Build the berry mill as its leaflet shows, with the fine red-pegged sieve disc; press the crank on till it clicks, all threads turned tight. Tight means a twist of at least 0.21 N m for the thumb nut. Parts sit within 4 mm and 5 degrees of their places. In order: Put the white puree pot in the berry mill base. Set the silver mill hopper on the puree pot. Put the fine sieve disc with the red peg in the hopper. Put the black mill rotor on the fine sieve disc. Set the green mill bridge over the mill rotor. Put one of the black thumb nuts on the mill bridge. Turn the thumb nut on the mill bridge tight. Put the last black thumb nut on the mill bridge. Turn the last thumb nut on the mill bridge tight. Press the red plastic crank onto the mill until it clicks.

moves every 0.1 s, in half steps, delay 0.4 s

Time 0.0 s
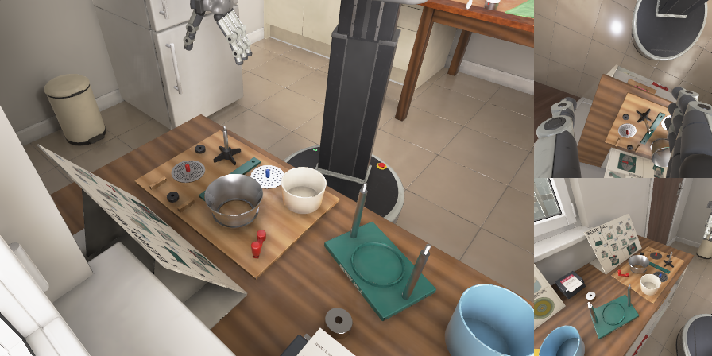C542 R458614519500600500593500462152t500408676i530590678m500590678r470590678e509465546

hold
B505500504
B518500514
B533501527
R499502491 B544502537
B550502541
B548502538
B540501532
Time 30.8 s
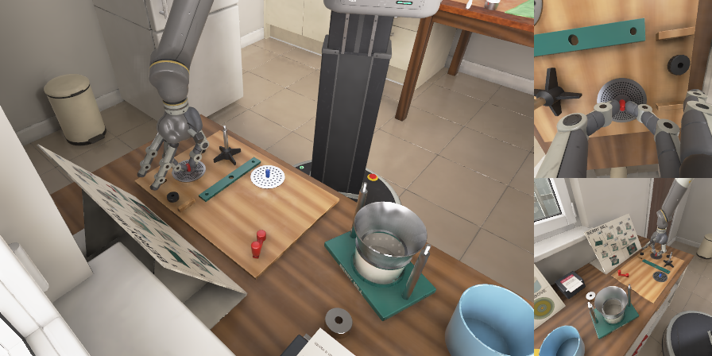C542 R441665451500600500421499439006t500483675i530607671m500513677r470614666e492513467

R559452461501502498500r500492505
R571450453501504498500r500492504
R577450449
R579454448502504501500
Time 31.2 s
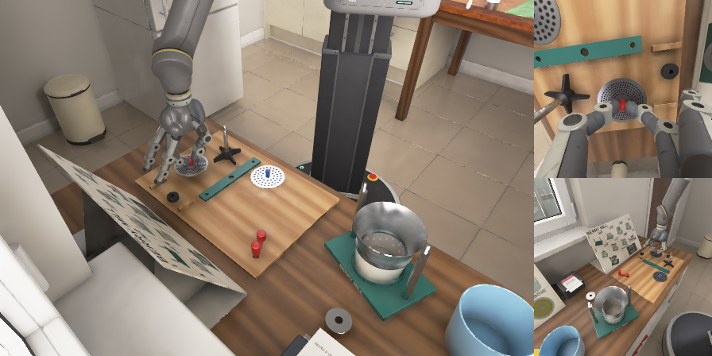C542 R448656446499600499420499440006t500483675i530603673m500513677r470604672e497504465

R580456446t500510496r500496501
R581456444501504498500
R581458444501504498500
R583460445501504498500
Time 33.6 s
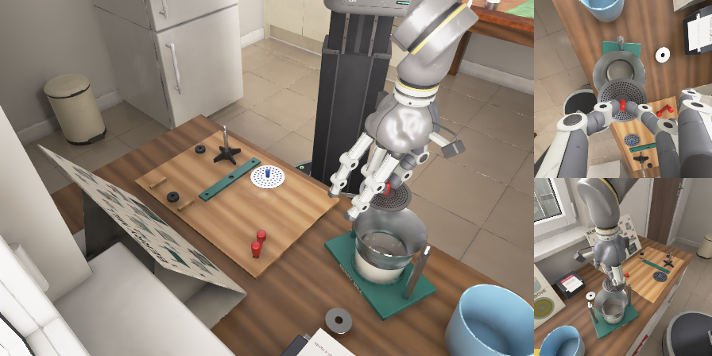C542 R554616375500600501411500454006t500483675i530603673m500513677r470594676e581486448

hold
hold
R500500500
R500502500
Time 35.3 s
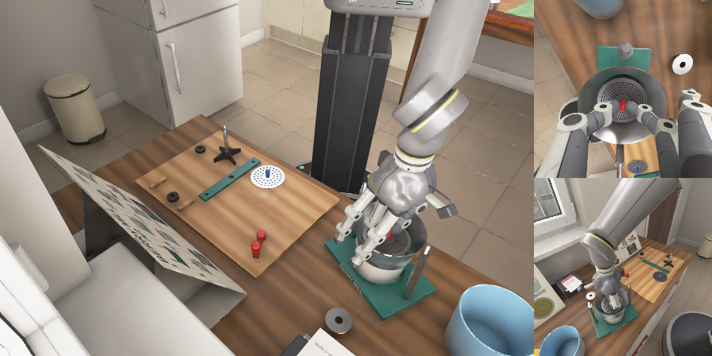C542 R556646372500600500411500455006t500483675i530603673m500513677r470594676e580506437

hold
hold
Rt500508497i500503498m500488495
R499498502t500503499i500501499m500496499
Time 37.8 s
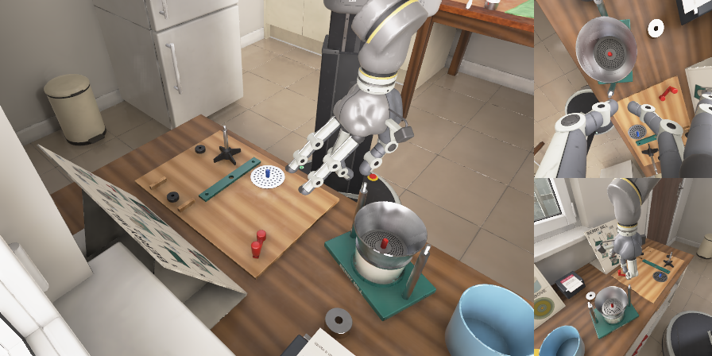C542 R536617394499600499405498468015t500480676i530624658m500518678r470624657e572476454

R431510576500512500500
R429514575500512500500
R429514575501512503500
R431516576501512503500
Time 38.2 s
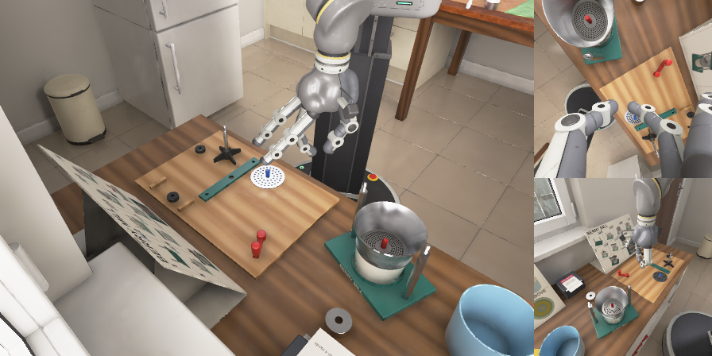C542 R520618411498600499403497477015t500480676i530623659m500518678r470624657e563472458

R431518576499512502500
R430520573500512500500i500503497
R430522573502512501500
R431524574501514503500
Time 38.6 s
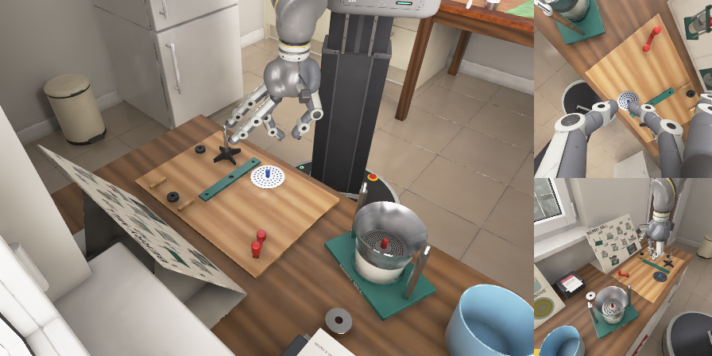C542 R504621428497600499401497486015t500480676i530623659m500518678r470624657e551470460

R434526573499514502500
R434528573499512502500
R436530569501510503500
R444530559501510503500
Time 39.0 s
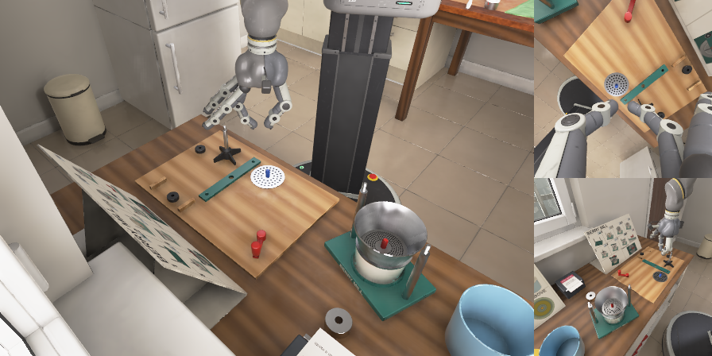C542 R487626447496600500400496497015t500480676i530622659m500518678r470624657e536472463

R455528549499510502500
R466526536500506500500
R478522523500504500500e474518500
R489516511e486512498
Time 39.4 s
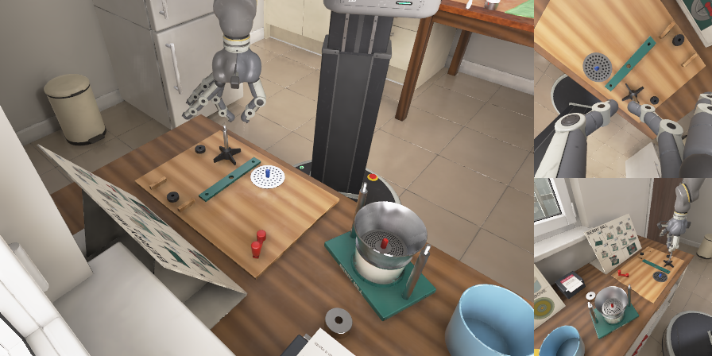C542 R474632460495600500400495505015t500480676i530622659m500518678r470624657e521476467

R499508504e494506500
hold
hold
hold
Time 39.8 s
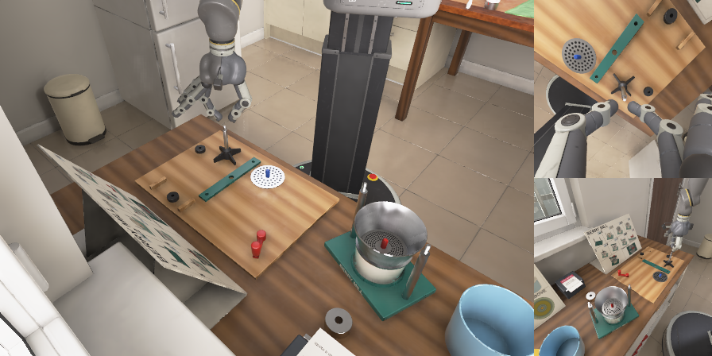C542 R467638467495600500401495509015t500480676i530622659m500518678r470624657e513480469

R498510499t500496500m500504500
R498522499499502502500t500492500m500508500
R498532499m500507500
R497540501t500495500
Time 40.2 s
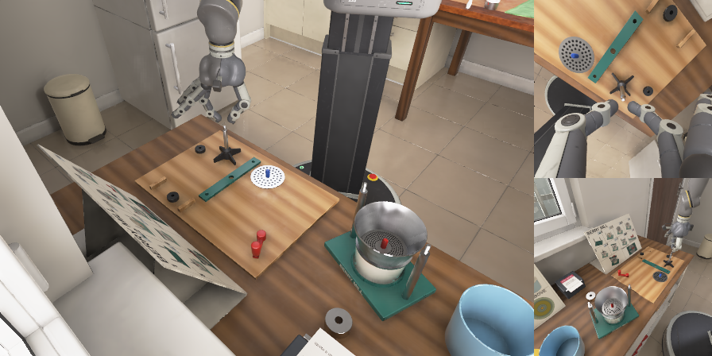C542 R467638467495600500401495509015t500480676i530622659m500518678r470624657e513480469

R498548499
R500550500
R500546500
R500542500
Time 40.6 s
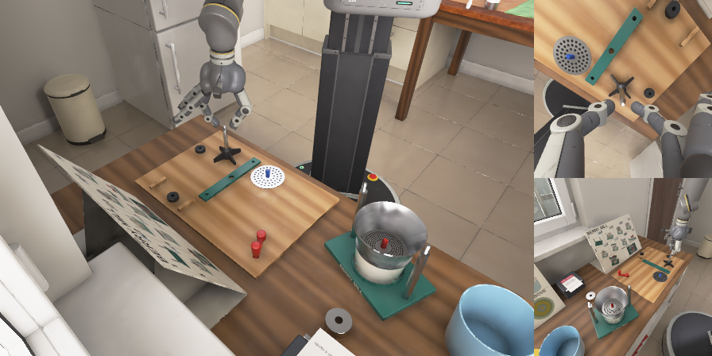C542 R467646468494600500401494510029t500473676i530622659m500525678r470624657e508485469

R500534500
R500526500
R500516500
R500510500
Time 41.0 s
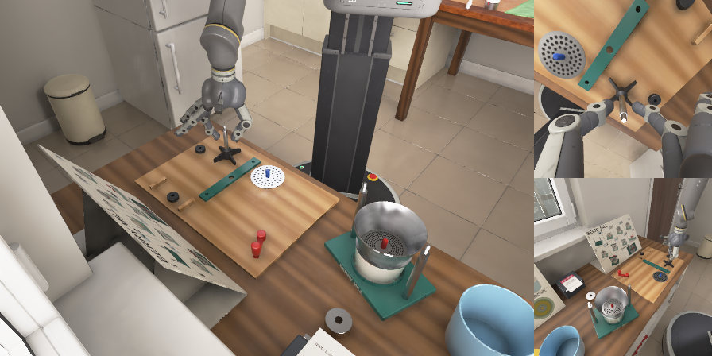C542 R467656467495600500401495510030t500472676i530622659m500525678r470624657e501493469

R500504500
hold
hold
Rt500504500i500502498m500496500
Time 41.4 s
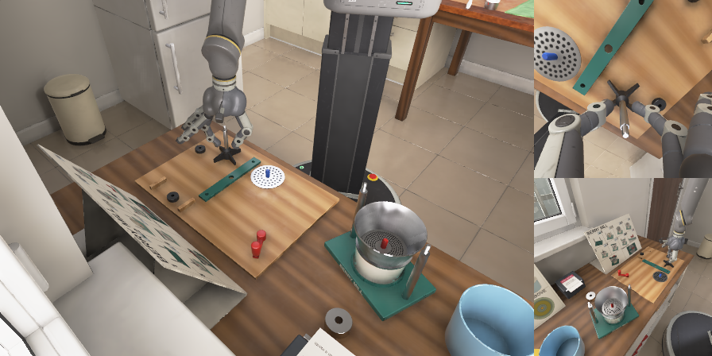C542 R467660467494600500401494510030t500472676i530622659m500525678r470624657e498496469

Rt500505500m500495500
Rm500495500
Rt500505500m500495500
Rt500505500m500495500
Rm500495500
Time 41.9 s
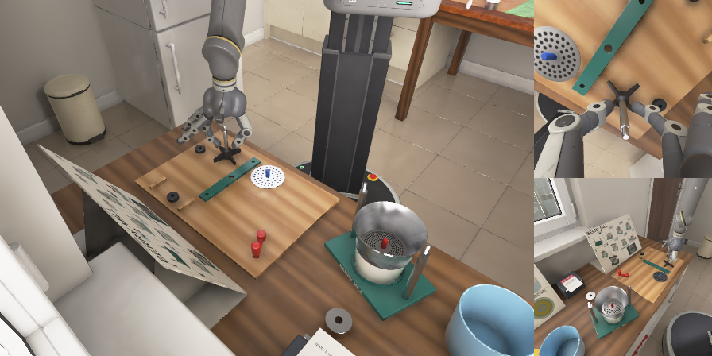C542 R467660467494600500401494510027t500474676i530622659m500524678r470624657e498496470

Rt500505500m500495500
Rt500505500m500495500
Rm500495500
Rt500501499m500496498
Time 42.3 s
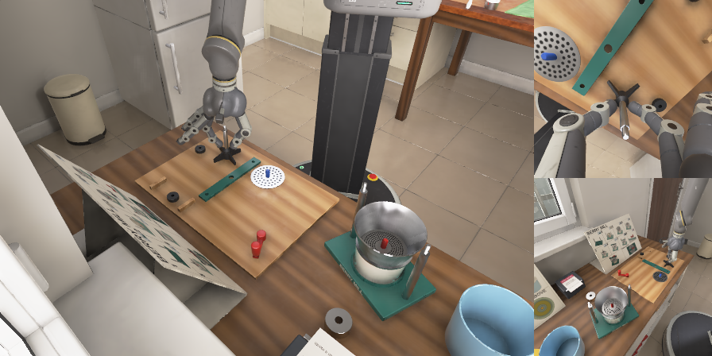C542 R467660467494600500401494510014t500480676i530621660m500517678r470624657e498496470

Rt500505498i500501499m500490496r500496503
Rt500509496i500497503m500484493r500493505
Rt500511495i500493506m500483492r500492506
R500488500t500512495i500492506m500483492r500492506
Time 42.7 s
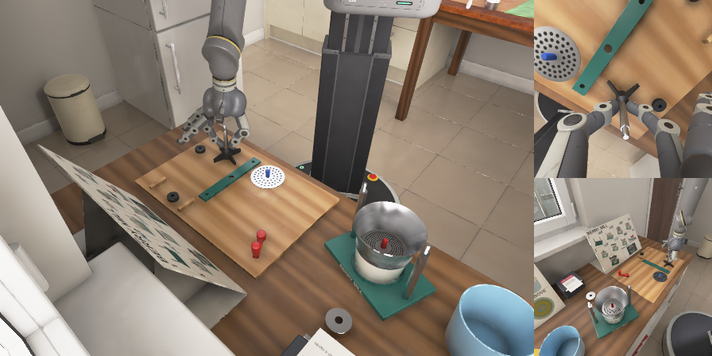C542 R467660467494600500401494510009t500483676i530621660m500515679r470624657e498496470

R501476498i500492506r500493505
R508464490t500511496i500493505r500492505
R518456483i500493504r500492505
R530448469502502501500
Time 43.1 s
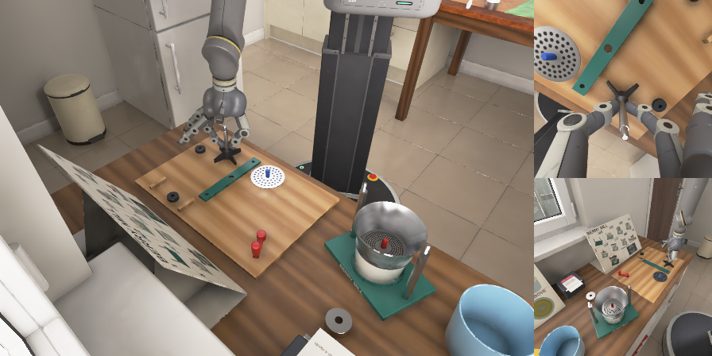C542 R467660467494600500401494510006t500483675i530617664m500513678r470617662e498495470

R543446457i500496502r500495504
R552446446500502500500i500494503r500495503
R559448440i500493504r500494504
R560450436501502498500i500493503r500493504
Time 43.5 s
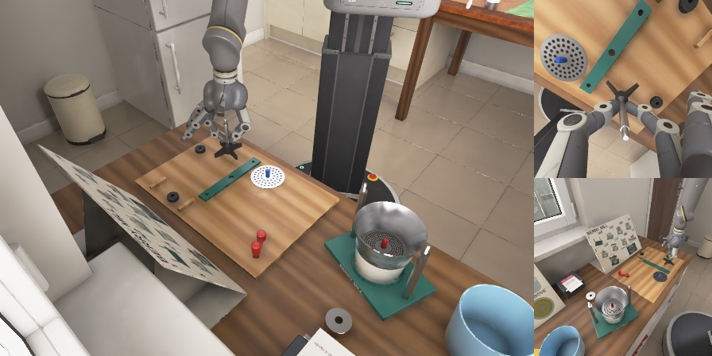C542 R469651465494600500401494511006t500483675i530607670m500513678r470608668e508488466

R563452435503504499500i500495502r500494504
R564454433i500496502r500493503
R566458434500502500500
R564460433
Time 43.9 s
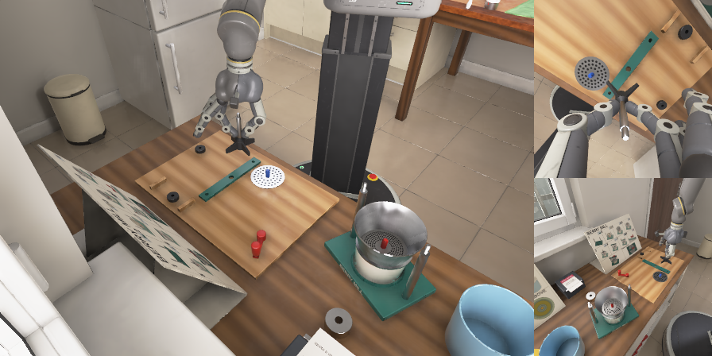C542 R483638450494600500401494513006t500483675i530600674m500513678r470601673e528480459

R564462433500502500500
R564464431
R566464432501502498500
R566464432501502498500
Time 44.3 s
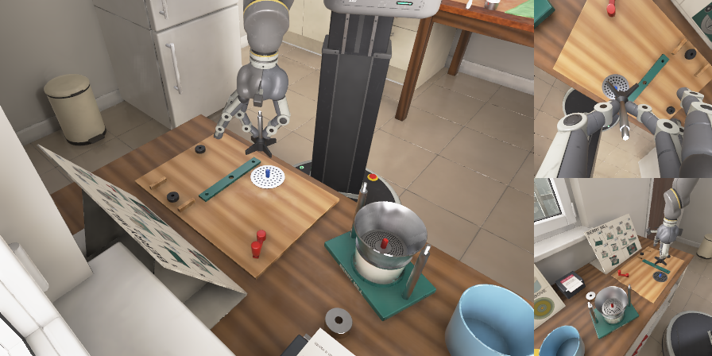C542 R496629437494600501401494515006t500483675i530596676m500513678r470594676e550475455

R565466429500502500500
R567470430500502500500
R567472430500502500500
R567472430500502500500
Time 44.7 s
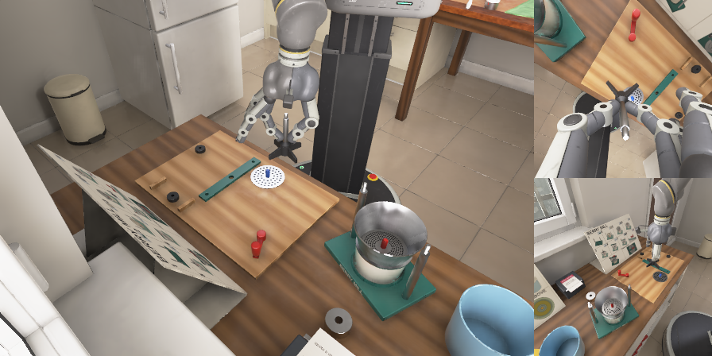C542 R510621422495600501401494516006t500483675i530596676m500513678r470594676e567474455

R567472430500502500500
R568476428498502499500
R568478428498502499500
R568482428501504498500
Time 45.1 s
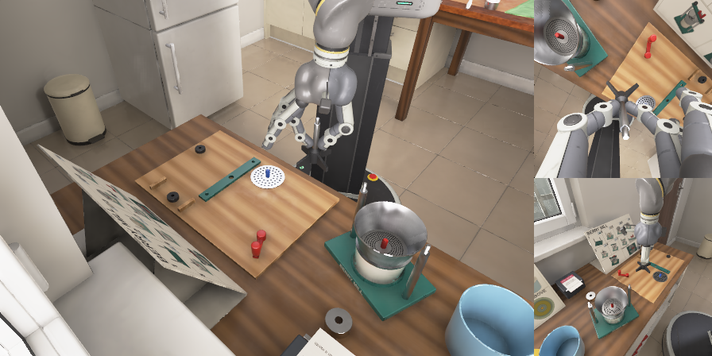C542 R525614406494600501402494518006t500483675i530596676m500513678r470594676e580476456

R568486428
R563496435
R555502444498502499500
R541512456
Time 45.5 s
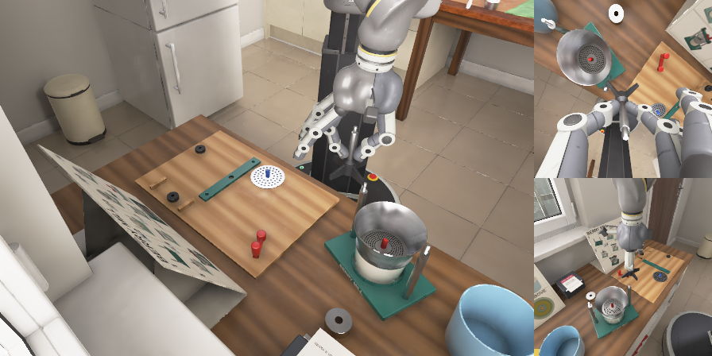C542 R541609390494600501402494520006t500483675i530596676m500513678r470594676e589480454

R530520469
R516520481
R507516492
R501508498
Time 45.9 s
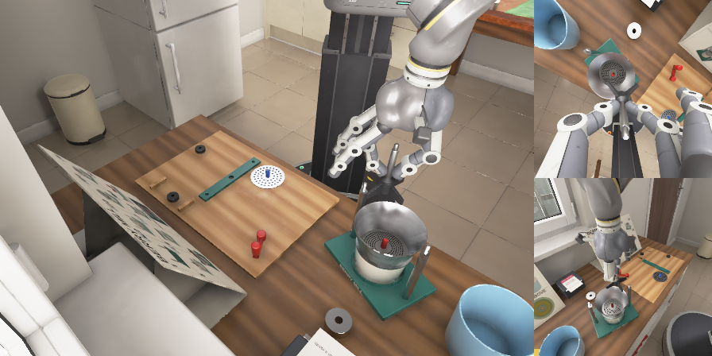C542 R554608377495600502403494522006t500483675i530596676m500513678r470594676e594488451

hold
hold
hold
R499510502500502500500
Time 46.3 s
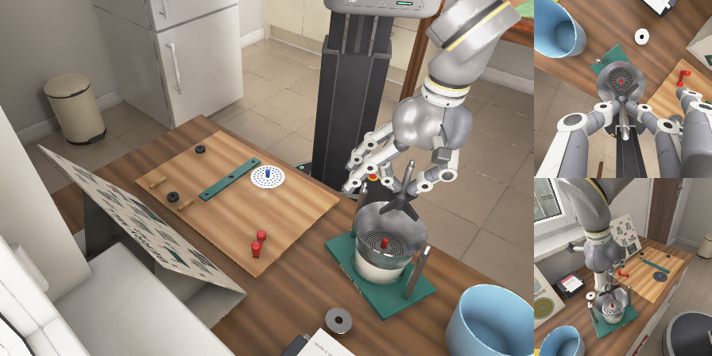C542 R557613373495600502403494522006t500483675i530596676m500513678r470594676e595491449

R497524501
R496538499500502500500e505526487
R496548499500504500500
R498558499499504502500
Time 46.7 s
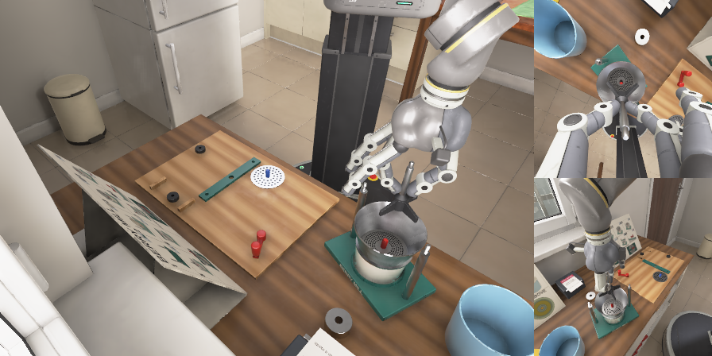C542 R557614373495600501403495523006t500483675i530596676m500513678r470594676e595492448

R497560501497504501500
R499552502
R500540500
R500528500
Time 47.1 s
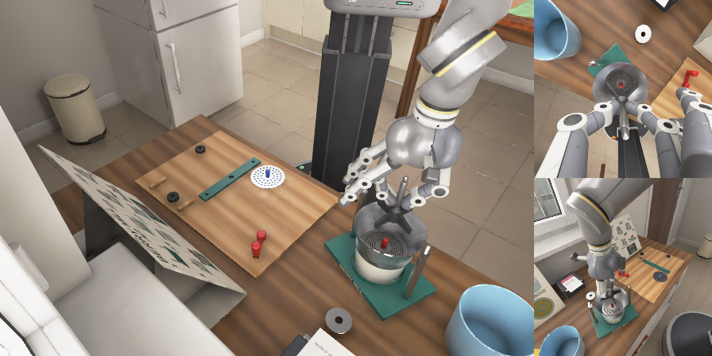C542 R557624373494600502403494525006t500483675i530596676m500513678r470594676e595499445

R500516500
R497506501
hold
R500500500
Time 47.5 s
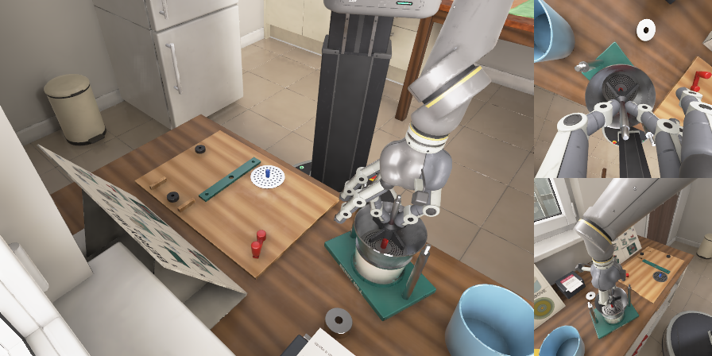C542 R557634373494600501404494526006t500483675i530596676m500513678r470594676e595504442

hold
hold
R500502500
R500508500
R500510500
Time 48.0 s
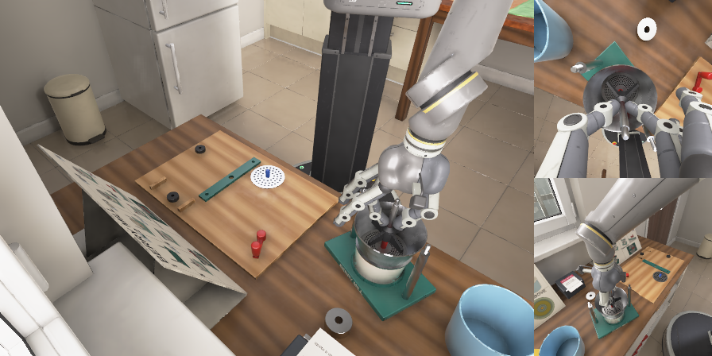C542 R556635373494600501404494526006t500483675i530596676m500513678r470594676e595505442

R500510500
R502508501
R502508501
R500510500
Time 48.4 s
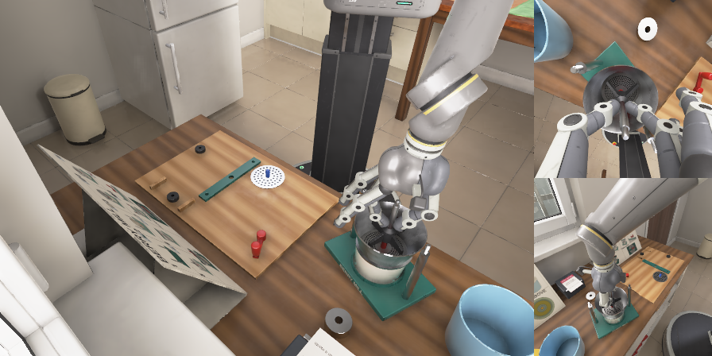C542 R556637373494600501404494526006t500483675i530596676m500513678r470594676e595506441

R499510502
R499510502
R500510500
R500510500
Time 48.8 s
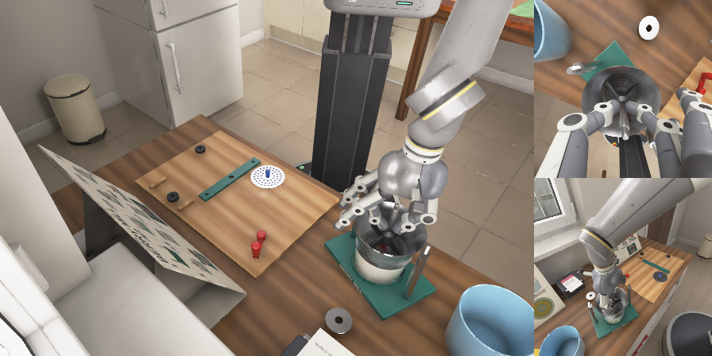C542 R557638373494600501404494526006t500483675i530596676m500513678r470594676e595507441

R500510500
R500508500
R500506500
hold
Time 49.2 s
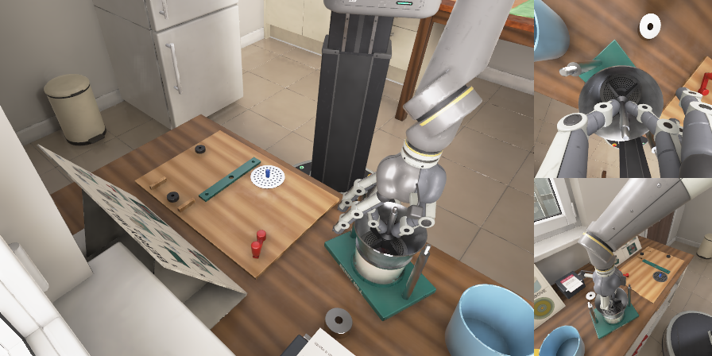C542 R557641373494600501404494526006t500483675i530596676m500513678r470594676e594509440

hold
Rt500506498i500499500m500492497
R500500500t500501500i500499500m500499500
R500498500t500498500i500501500m500501500
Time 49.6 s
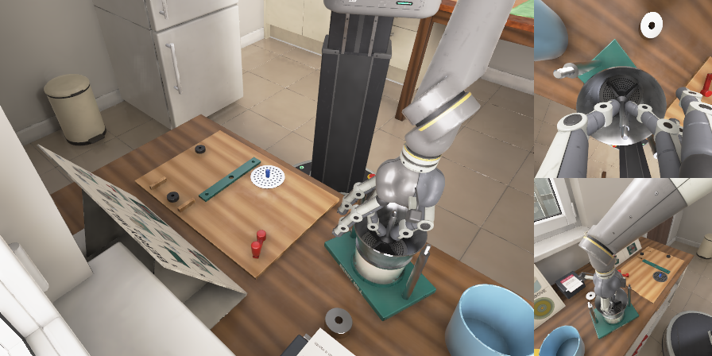C542 R557643373494600501404494526006t500483675i530595676m500513678r470594676e594510440

R500496500t500497500i500501500m500502500
R500486500t500496500m500503500
R500472500t500493500i500508496m500508500r500509496
R500456500t500495500i500516491m500507500r500519490
R499446502i500517490r500518490
R500440500i500515490r500516490
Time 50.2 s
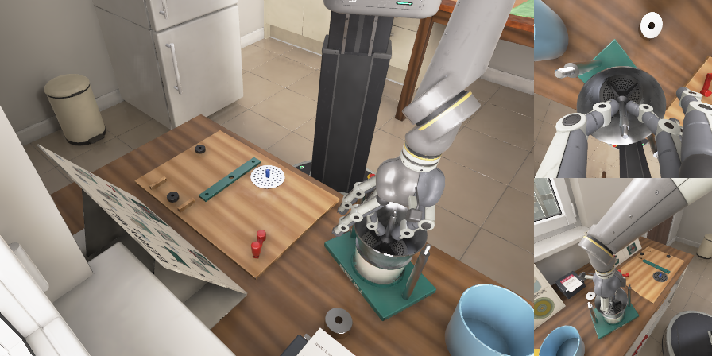C542 R557641373494600501404494526012t500480676i530596676m500516678r470594676e594509440

R498440499i500512491r500513491
R498454499i500510491r500511492
R500470500i500508493
R500484500r500503497
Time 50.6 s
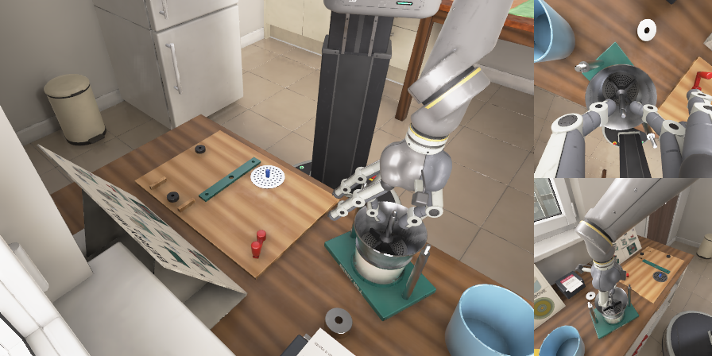C542 R557630373494600500404494526023t500476676i530613666m500522678r470613666e595501443

R500494500
hold
Rr500504496
hold
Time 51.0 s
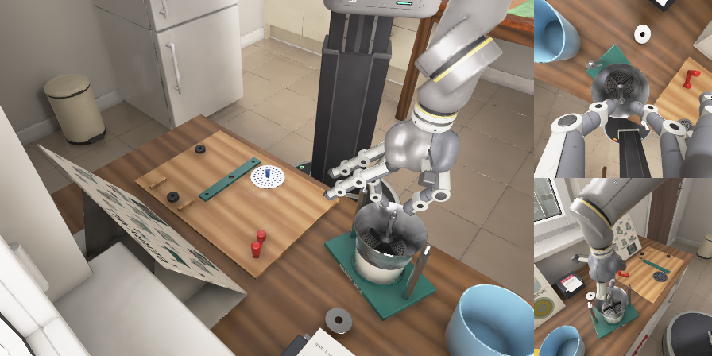C542 R557622373494600501404494526024t500475676i530624657m500522678r470622659e595497446

Rt500490504m500510503
Rt500468507m500532506
Rt500446504m500554503
Rt500442497m500556497
Rm500539494
Rt500475493
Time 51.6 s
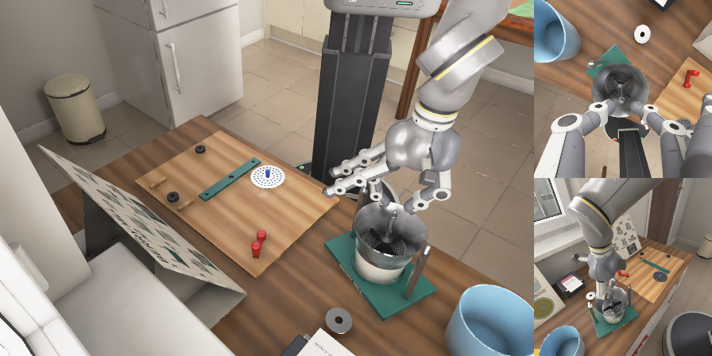C542 R557622373494600501404494526033t500471678i530625657m500527680r470622660e595497446

Rt500490496
Rt500495498
R500498500t500502499m500497499r500503497
R497486501t500511499m500489499
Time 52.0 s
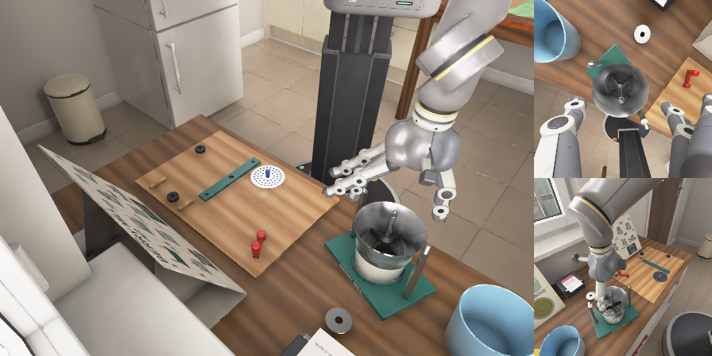C542 R557622373494600501404494526149t500414679i530625657m500586680r470622660e595497446

R493472506500502500500
R482462517501506498500t500511499m500489499
R467460528501508498500t500508500m500489500
R445472545501508498500t500507500m500488500
